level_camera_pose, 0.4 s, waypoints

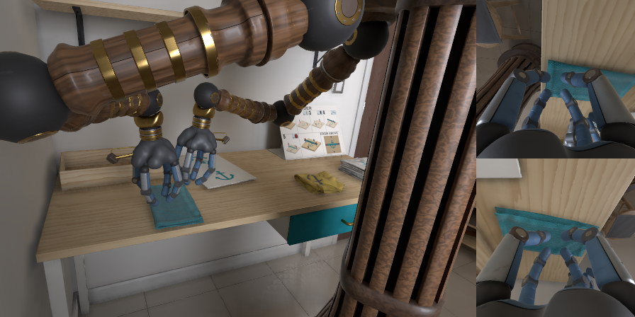R -136 398 940, -16 99 -7, -19 -10 -98, 36, tips 0 -28 179, 28 0 179, 0 27 179, -27 0 179. L -204 401 797, 10 99 5, -97 8 23, 36, tips 0 28 179, 28 0 179, 0 -28 179, -28 0 179. Base. Camera 498, 2 32 95, 100 -7 0
R466599485484599493481490402036t500500500i500500500m500500500r500500500 L449600449510599505403508523036t500500500i500500500m500500500r500500500 B500500500

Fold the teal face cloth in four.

R474606463485599493469488406036m500499500 L448606448513599506407510534036
